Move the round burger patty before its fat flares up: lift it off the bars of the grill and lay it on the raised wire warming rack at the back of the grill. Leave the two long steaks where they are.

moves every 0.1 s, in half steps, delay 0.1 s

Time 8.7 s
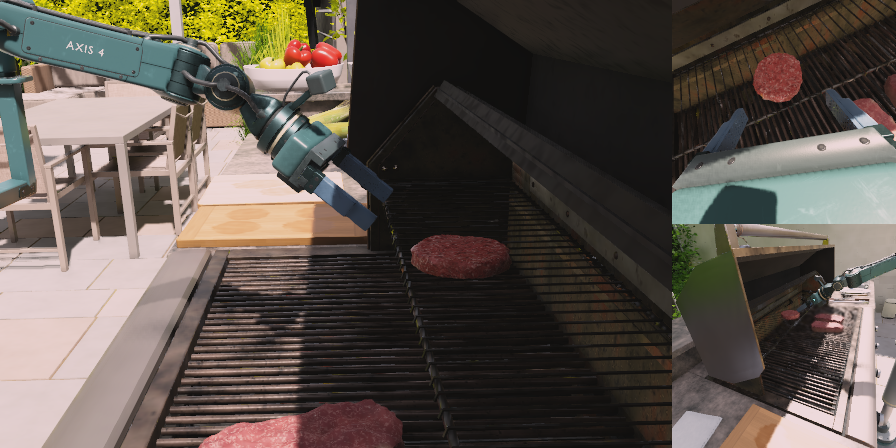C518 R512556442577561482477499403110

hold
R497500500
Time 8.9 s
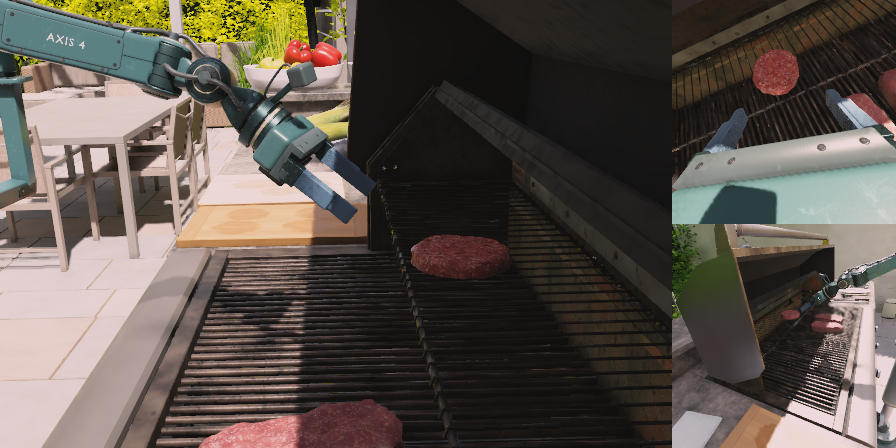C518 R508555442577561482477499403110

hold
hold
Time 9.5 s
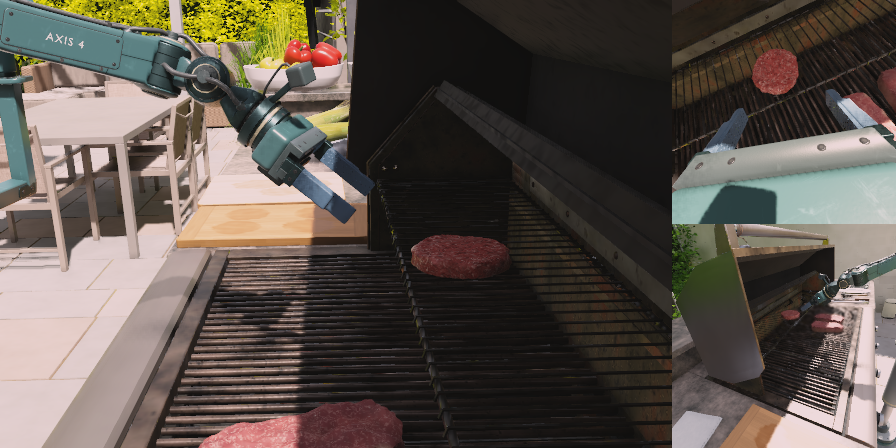C518 R508555442577562482477499403110

hold
hold
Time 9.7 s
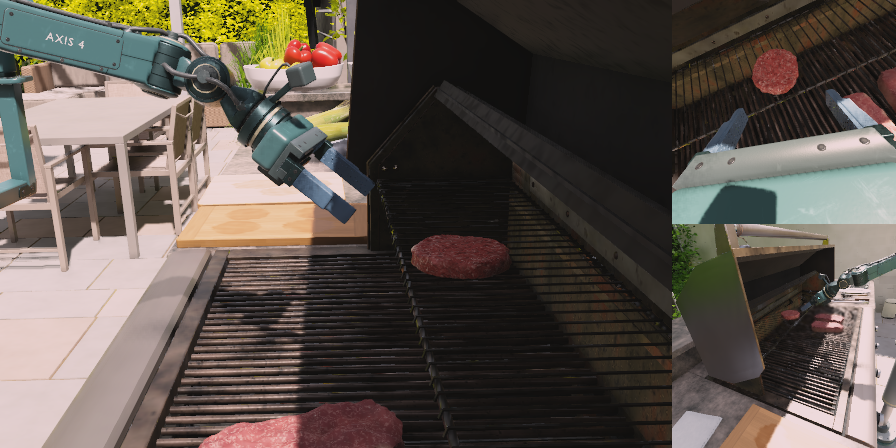C518 R508555442577562482477499403110

hold
hold
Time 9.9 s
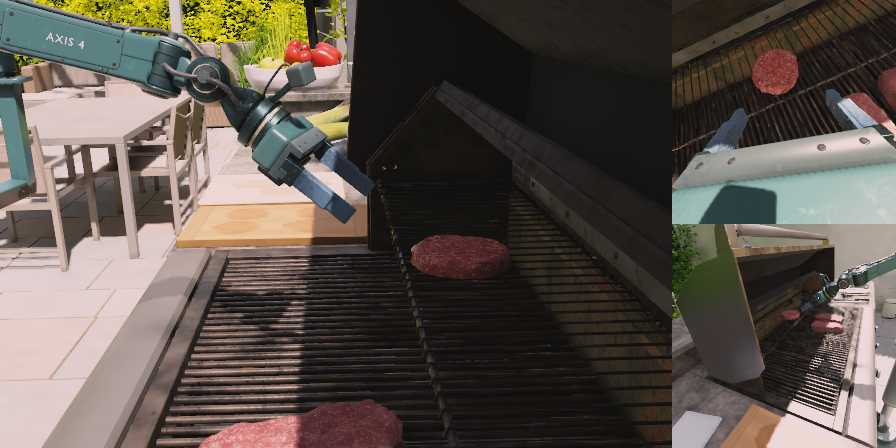C518 R508555442577562482477499403110

hold
hold
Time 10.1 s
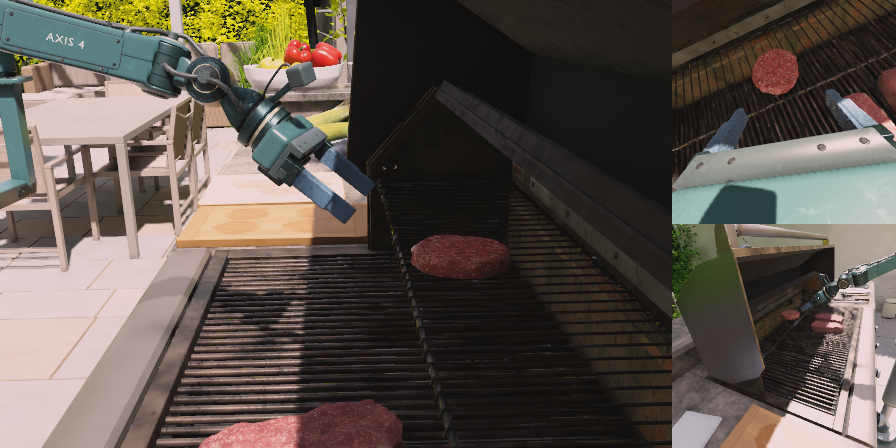C518 R508555442577562482477499403110

hold
hold
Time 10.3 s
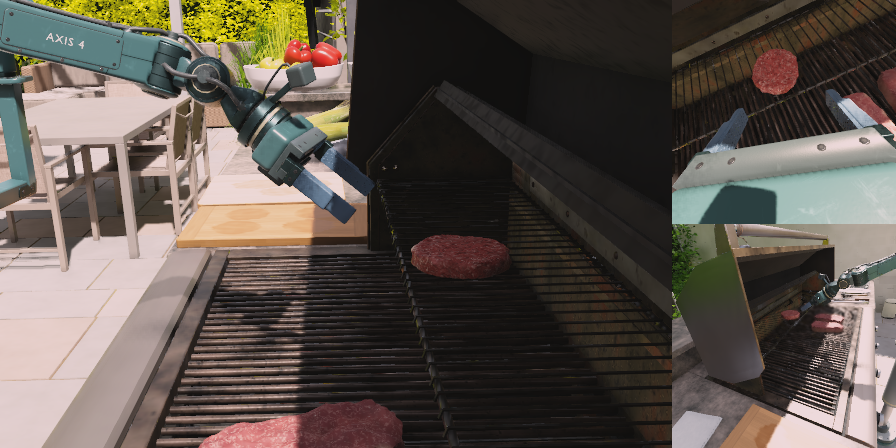C518 R508555442577562482477499403110

done
